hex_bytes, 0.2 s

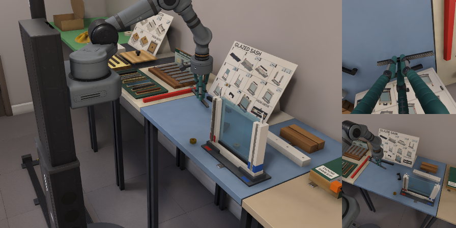R 148 703 1562, 3 99 11, -79 -5 62, 13. Base. Camera 769, 1 45 89, 100 -1 0

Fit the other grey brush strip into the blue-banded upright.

88C6ED60A73E60D970FFF800800800
